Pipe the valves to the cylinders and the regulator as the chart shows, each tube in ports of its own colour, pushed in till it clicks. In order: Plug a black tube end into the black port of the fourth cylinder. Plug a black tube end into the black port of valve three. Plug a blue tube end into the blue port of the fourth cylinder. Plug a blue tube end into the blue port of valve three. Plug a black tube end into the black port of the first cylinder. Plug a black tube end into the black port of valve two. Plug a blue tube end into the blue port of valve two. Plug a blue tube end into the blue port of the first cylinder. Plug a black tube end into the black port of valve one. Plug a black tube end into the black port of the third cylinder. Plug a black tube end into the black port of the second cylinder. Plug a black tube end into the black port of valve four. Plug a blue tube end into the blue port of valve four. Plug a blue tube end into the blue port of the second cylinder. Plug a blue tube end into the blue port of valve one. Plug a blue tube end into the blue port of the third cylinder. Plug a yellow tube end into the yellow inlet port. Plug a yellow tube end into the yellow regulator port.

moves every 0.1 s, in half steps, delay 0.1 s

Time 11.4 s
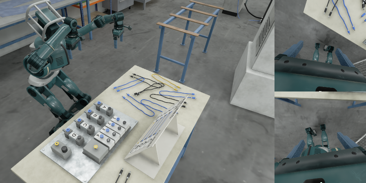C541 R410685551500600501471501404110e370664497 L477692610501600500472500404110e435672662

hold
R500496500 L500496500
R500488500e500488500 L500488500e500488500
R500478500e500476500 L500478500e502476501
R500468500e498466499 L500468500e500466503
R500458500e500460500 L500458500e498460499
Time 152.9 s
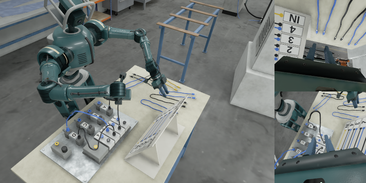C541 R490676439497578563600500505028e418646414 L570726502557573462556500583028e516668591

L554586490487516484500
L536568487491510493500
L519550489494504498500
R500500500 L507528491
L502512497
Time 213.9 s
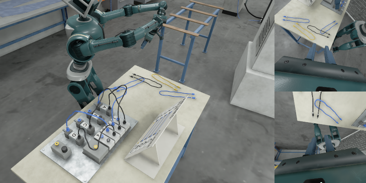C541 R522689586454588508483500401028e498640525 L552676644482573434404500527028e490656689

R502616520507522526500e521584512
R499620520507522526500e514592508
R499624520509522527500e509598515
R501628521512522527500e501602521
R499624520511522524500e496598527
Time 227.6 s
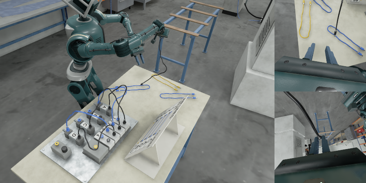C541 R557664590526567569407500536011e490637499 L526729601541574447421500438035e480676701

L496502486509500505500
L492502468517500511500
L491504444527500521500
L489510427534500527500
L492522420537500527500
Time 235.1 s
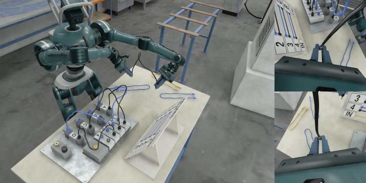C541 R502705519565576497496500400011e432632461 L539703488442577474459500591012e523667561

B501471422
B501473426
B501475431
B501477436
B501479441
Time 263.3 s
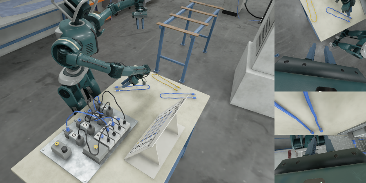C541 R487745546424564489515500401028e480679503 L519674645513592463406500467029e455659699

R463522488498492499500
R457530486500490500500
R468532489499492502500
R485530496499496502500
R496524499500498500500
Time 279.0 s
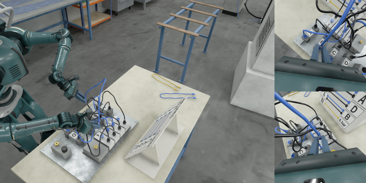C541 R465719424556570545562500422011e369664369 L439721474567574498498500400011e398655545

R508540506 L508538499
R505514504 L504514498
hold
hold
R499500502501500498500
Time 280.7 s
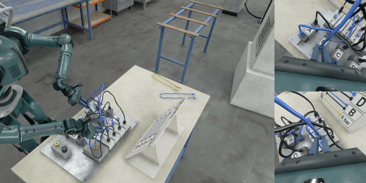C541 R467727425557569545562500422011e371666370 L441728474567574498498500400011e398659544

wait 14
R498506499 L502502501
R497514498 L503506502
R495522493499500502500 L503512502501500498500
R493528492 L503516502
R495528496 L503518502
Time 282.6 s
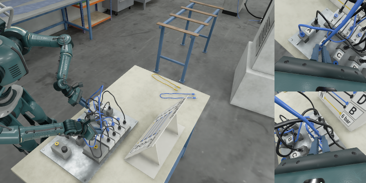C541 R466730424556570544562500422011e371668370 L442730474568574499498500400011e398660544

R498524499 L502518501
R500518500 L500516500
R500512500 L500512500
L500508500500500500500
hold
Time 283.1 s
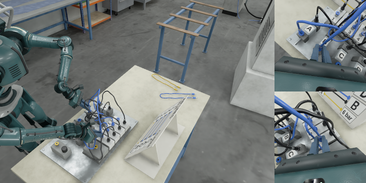C541 R465734424556570545562500422011e371669371 L442734474568573498497500400011e398663543

hold
hold
R501512498 L500510500e500498497
R501520498 L500518500
R501526498 L500522500
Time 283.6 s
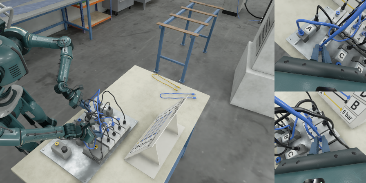C541 R465735424556569545562500422011e371670371 L442735474569573498498500400011e398663543

R501528498e506504505 L500526500
R501530498e506502505 L502528501
R501530498e506504505 L502526501
R501522498e505504504 L499518502
R501514498e502498501 L499512502
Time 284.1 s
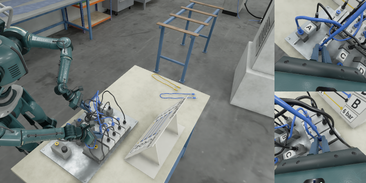C541 R466737424557569545562500422011e372671371 L442736474570572498497500400011e398664542

R500506497 L499504502
R500500497 L499498502
R500498497
L499496502
hold
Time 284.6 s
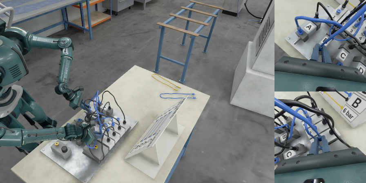C541 R466737424556570545562500422011e372670371 L442736474568573498497500400011e398664543

hold
L499500502
L499504502
L499506502
R501498498500500500515 L499510502500500500514
R501498498500500500513 L499510502502500501513
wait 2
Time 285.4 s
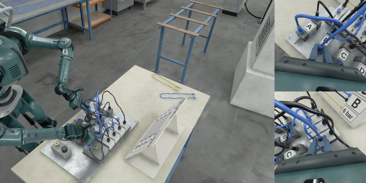C541 R466736424556570545562500422024e372670371 L442737475568573498497500400024e398664543

R497500500
R493494497 L496494499
R487484490 L490484500
R475468480 L482470501
R466454473e478490483 L474458500e499468507
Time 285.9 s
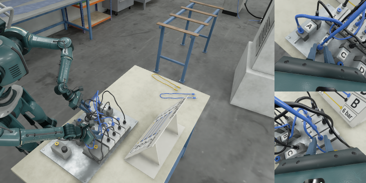C541 R464734422556570544562500422024e368668369 L441735475568573499497500400024e398662543

R466442473e453478473 L476446501498500499500e499460507
R469436478501500498500e455478477 L483438502500498497500e498460509
R477426484500498497500 L494428501501498496500e497456507
R483422486501496498500 L500422500499498494500e495456506
R486420489 L506418499499498494500e494456508
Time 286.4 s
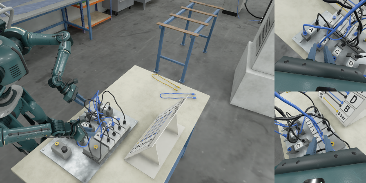C541 R456717416556569545563499422024e356663363 L436719475570572499498500400024e397651546

R486422492501498498500 L506420499501500496500e492456507
R486420492501498498500 L506416499501500493500e490452510
R487418490501496498500 L504414501501498493500
R487420490501496498500 L503416500499498494500
R487424490501498498500 L504420501499498494500
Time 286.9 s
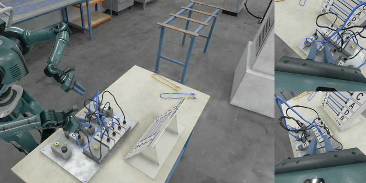C541 R452695414556568547564500424024e351660361 L437696475574568499499500400024e395639548

R487424490501498498500 L506422499501498493500e486460504
R486428492501498498500 L506424499e484460500
R491446493501498498500 L503442500501500496500
R495466496 L502464501
R500484500 L500486500
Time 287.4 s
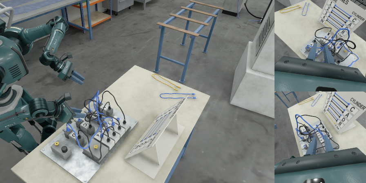C541 R449677411556567549566500425024e350658361 L438677475577564500500500400024e392631549

R500496500
hold
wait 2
B501502498
B503504496
B505507493
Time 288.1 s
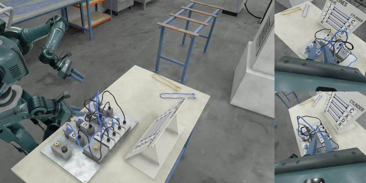C541 R449676411557567549565500424024e349658361 L438676475577564500500500400024e392631549

L502500501 B507510490
B509513487
B512516484
B514519481
B515522478
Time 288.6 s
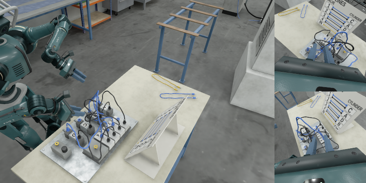C541 R450676412559567546562500421024e347658367 L441676476577564496495500400024e400631553

B517524476
B519526473
B520528471
B522530469
B523531468
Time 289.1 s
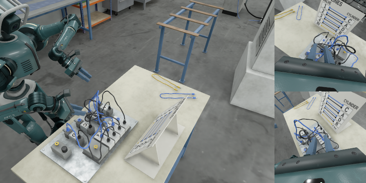C541 R451676413563567540554500416024e344658379 L449676477576564489485500401024e416631558

B525533465
B526535464
B527537462
B527537462
B528538461
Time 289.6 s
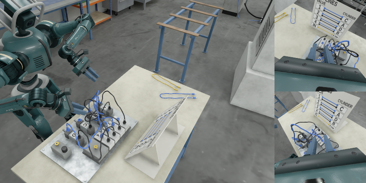C541 R452676414568567531542500409024e342658395 L459676478574564479472500404024e437631563

B528538461
B528539460
B529539460
B529539459
B528538460
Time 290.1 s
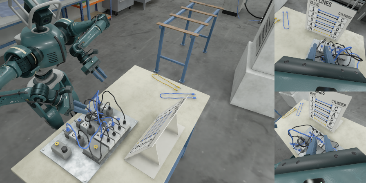C541 R454676415572567521528500404024e342658413 L470676478570564468458500409024e461631564

B528538461
B528537462
B527537462
B526536463
B525534465
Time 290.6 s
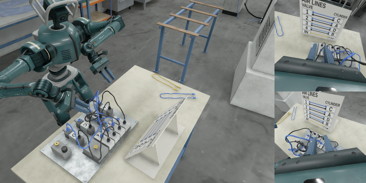C541 R456676416574567510514500401024e345658430 L481676476564564458445500416024e484631563

B524532467
B522530469
B520528471
B519526473
B517524475
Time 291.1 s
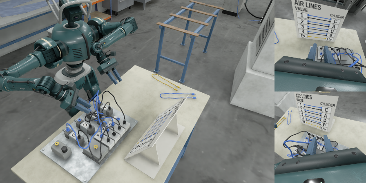C541 R457676417575567501502500400024e348658443 L489676473559564451436500423024e503631559

B516522478
B514520480
B512517483
B509514486
B507510489
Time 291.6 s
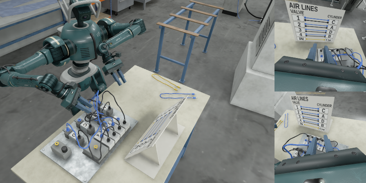C541 R458676417574567495494500400024e351658451 L494676470555564446430500429024e514631556

B506508492
B504505495
hold
hold
hold
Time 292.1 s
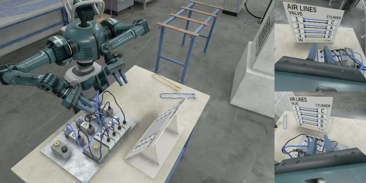C541 R458676417574567494492500400024e352658453 L496676469554564445429500430024e516631555

R494500501500500500504 L515508510505508504504
R489500504502498501500 L537518522510520510500
R481498508 L561530536519532518500
R473498509500498503500 L577538548528542520500
R465498508499496504500 L590546557533550519500
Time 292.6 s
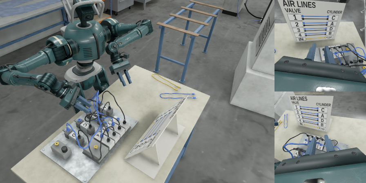C541 R455676418574567495493500400028e349659454 L505681475538574445417500444028e530637569

R464498510 L596550559537556517500e557544592
R465498508500498503500 L596548559539556516500
R465500508502496504500 L595546558540554511500
R465500508502496504500 L595548558540554504500
R464498510499496504500 L598550560543558501500
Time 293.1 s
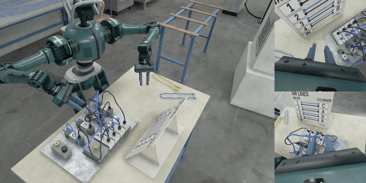C541 R445676420572570498496501400028e344660458 L531694491504593465401500490028e540648585

R465498508 L596548559541556497500
R465498508500496503500 L595548558540554491500e493510474
R467500509502496504500 L598548560540554486500e491506473
R468498511500496503500 L599548561539556483500e491508470
R471498510499496504500 L601550563537556479500
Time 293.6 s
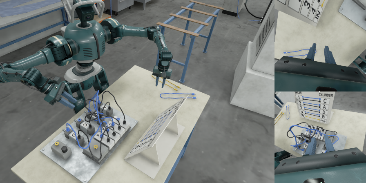C541 R436675423570572500499500400028e339662462 L557707507500600501408500539028e539652579

R471498510499496504500 L604548562536554475500
R473498509500496503500 L601546560532552472500
R474500510500496503500 L596544559528552471500
R474498510500496503500 L598544560526552467500e510508526
R473498512499496504500 L601546560523552465500e511504537
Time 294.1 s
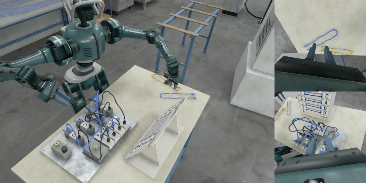C541 R429675426568574502503500400028e335663465 L583720524529593523437500578028e540657580

R474498510499494504500 L598546557519552464500
R474500510 L595546558516552464500
R474498510502496504500 L593546556512550463500
R474498510502496504500 L590550554509548463500e514534565
R482498506500496503500 L576554540504538470500e507544546
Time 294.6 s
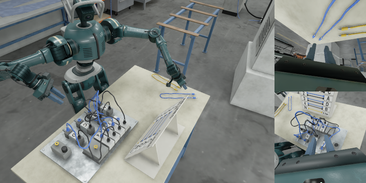C541 R422674428565576505507500400028e333665468 L609732540566574515478500598028e544662595

R488500503 L554556525502528478500
L532546511
R497502500 L516536502498506496500
L507518495
hold
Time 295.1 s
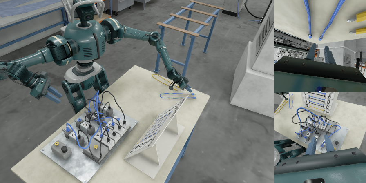C541 R419674429564576506508500400028e332665469 L620745545576564504495500600028e543670597

hold
L498500499
L501502498
L510504500501502498500
L522510502501504498500
L533518503500506500500
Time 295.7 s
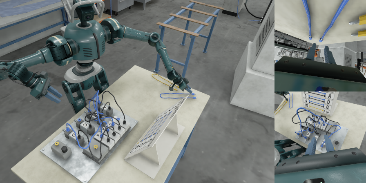C541 R419674429564576506508500400028e332665469 L622745545577564503496500600028e543672595

L534526502500506500500
L524530502
L510528500
L503520500
L500514500
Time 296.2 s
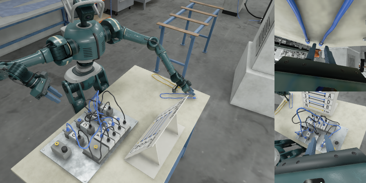C541 R419674429564576506508500400028e332665469 L628752545577564501499500600028e541678591

hold
L500502500
hold
L500502500500500500472
hold
hold
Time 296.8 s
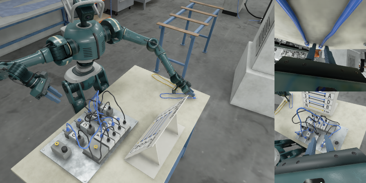C541 R419674429564576506508500400028e332665469 L628753545577564501499500600020e541679591

hold
hold
hold
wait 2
R500500500499500502507 L500488500
R502500501 L498470499500502503500
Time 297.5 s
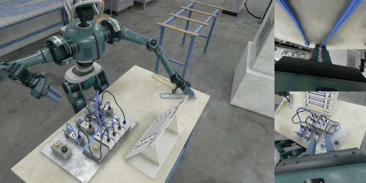C541 R419674429564577505508500400032e332665469 L627753545577564501499500600011e541678591

R502500507500498500500 L489442494499506502500
R503500512500496500500 L474424487499512502500
R504502521500496500500 L459414480500520503500e513430554
R507502526500494503500e496502502 L446412475502526504500e507428559
R508500529500492503500e501506498 L437412473502530504500e502436558
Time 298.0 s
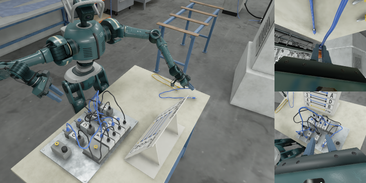C541 R421674433563577507512500401035e332665469 L619733541575565491513499599011e544663604

R509500530499492502500 L433410469501530506500
R509500533499492502500 L431406468501532506500
R509502533502492501500 L431404465501534506500
R508502532502492501500 L432404466502534504500
R508502532500492503500 L432406466502532504500
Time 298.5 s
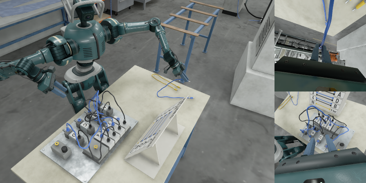C541 R423674442561578512519500402035e332666469 L601708533567568470541499591011e542650618

R508502532499492502500 L429406467502532504500e486458527
R511502532499492502500 L432406466502532504500e487460520
R510502529500492500500 L440410470502530504500e488466516
R513504526500492500500 L447418473502526504500e488470511
R519508521 L458420479502520504500
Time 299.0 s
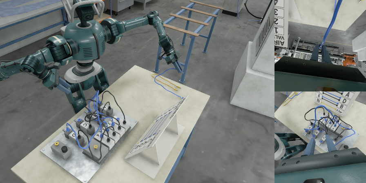C541 R426675450560579516526500403035e332665469 L584684525554571455564500576011e539640623

R524512514501496498500 L467422484502516501500
R530514511 L473422486502514501500
R530516511501498498500 L477424487502512501500
R528516510501498498500 L479426488502510501500
R529516508500498497500 L479424488502510501500e489470491
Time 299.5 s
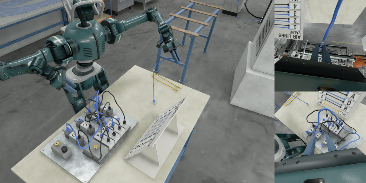C541 R433679453560578518529500404035e335664466 L576664522547572449574499568011e537634623

R529516508500498497500 L478424490502510501500e487468490
R530516511501498498500 L478426490502510501500e489472488
R528516510501498498500 L479430488502510501500e491474485
R528516510500498497500 L480432489500510500500e491474485
R530516511501498496500 L479434491500510500500e490476484
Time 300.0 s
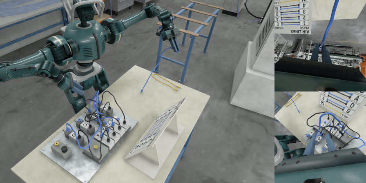C541 R441683455561577520531500405035e338662463 L570644519542573446580499561011e534626619

R535518517 L473434492502510501500e488476483
R543522532501496498500 L466452491
R555528549500494500500 L459470493500504500500
R565534562500494500500 L453488498
R571536572500494500500 L447496499
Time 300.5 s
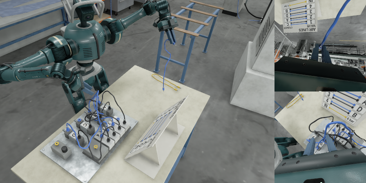C541 R455690466561576523534500406035e347660456 L560633517538573444583499556011e531621617

R571538575500494500500 L447500499
R573538576500494500500e589482459 L446500498
R568536572500494500500 L448500497
R568534569500494500500 L450500498e489484501
R568536569500494500500 L450502498e489484501
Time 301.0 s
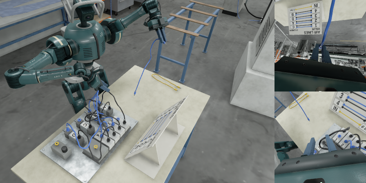C541 R474700486559576526540500408035e371657445 L546633517539573444583499556011e529618618

R568538569500494500500 L452506500e490488503
R561540561500494500500 L463520504
R554540551500492500500 L480532509
R546540539501490498500 L493548512
R541542532500488497500 L503558512
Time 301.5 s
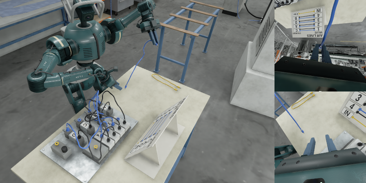C541 R489711501557576531547501412035e396659443 L538640518538573444583499556011e529619620

R538544530500486497500 L506562515
R535542530501486498500 L508560516e510522523
R533540529501488498500 L508556516
R533538529501490498500 L506554515
R533540529501488498500 L504558514
